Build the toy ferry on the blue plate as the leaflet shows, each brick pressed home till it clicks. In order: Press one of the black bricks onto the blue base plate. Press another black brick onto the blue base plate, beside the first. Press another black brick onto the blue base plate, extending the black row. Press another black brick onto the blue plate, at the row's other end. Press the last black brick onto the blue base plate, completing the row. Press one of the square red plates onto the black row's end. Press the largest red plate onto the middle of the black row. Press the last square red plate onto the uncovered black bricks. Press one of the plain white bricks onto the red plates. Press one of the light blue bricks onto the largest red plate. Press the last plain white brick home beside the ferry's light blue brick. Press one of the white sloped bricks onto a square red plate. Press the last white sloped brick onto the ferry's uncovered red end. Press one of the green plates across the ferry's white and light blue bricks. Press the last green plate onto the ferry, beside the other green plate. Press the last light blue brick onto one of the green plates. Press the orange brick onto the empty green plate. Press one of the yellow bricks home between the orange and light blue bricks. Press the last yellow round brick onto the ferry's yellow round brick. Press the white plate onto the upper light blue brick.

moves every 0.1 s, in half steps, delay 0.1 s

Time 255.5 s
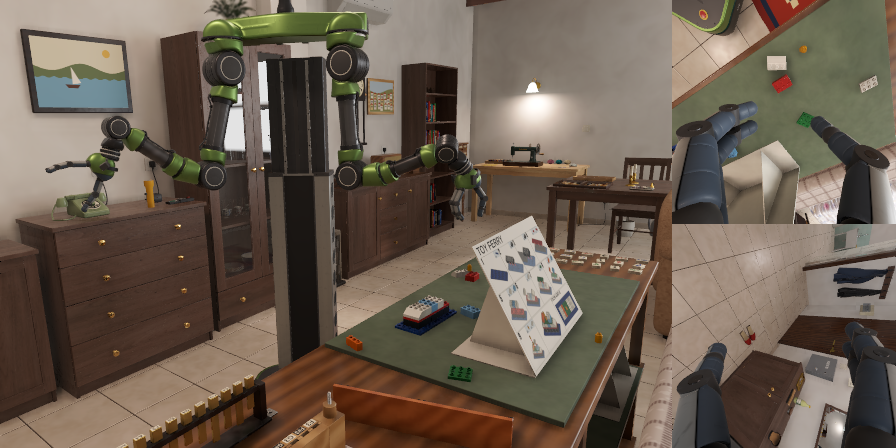C512 R296546614433552447458415469126t500425646i512574647m488574647e384546684 L609580652508600498595493530059t500539645i512463646m488463646e513549683

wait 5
L499500503
hold
hold
hold
R501502502 L499502503
R501510502e500512500 L501512502e500512500
R501524502e500526500 L501524502e500526500
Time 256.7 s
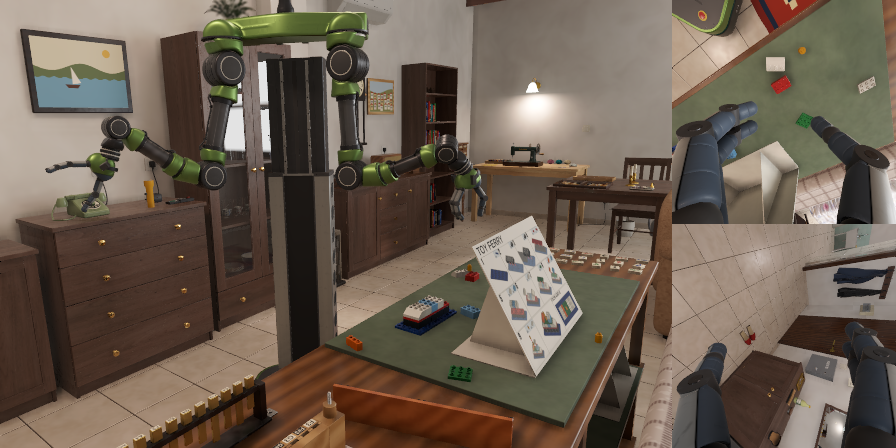C512 R297547614433552447458415469126t500425646i512574647m488574647e384546684 L609581652508600498595493530059t500539645i512463646m488463646e513549683

R499540503e500542500 L501540502e500542500
R499552503e501550502 L501552502e498550501
R499562503e505554504 L499562503e498552501
R501560504e504554502 L499560503e498552501
R502558503e504554502 L499558503e498552501
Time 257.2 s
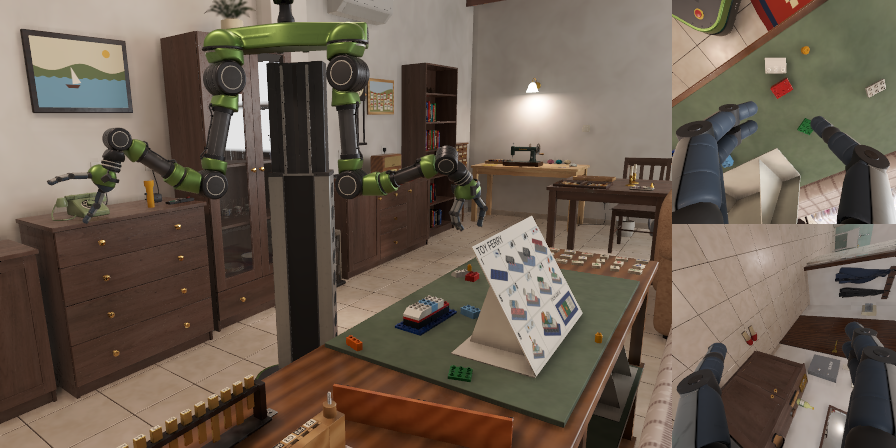C512 R296557614433552447458415469126t500425646i512574647m488574647e384554685 L609590652508600498595493530059t500539645i512463646m488463646e513556683

R502552503e501554502 L501554502e500552500
R501550502e499552498 L501552502e500552500
R499548503e499552498 L501550502e500552500
R499548503e499552498 L499550503e500552500
R499550503e500552500 L499550503e500552500
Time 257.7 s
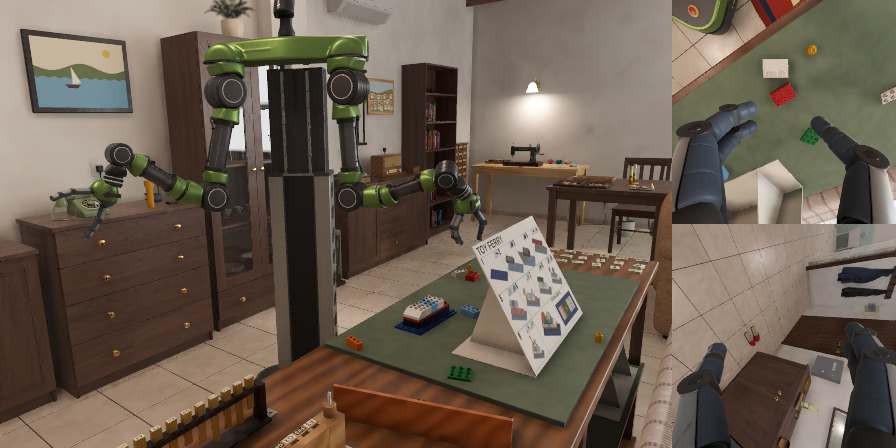C512 R297569614433552447458415469126t500425646i512574647m488574647e385568685 L610603652508600498595493530059t500539645i512463646m488463646e512570683

R499552503e500552500 L499552503e500552500
R501550502e499552498 L501550502e500552500
R501550502e500552500 L501552502e500552500
R501550502e500552500 L501550502e500552500
R499548503e499552498 L499548503e500552500
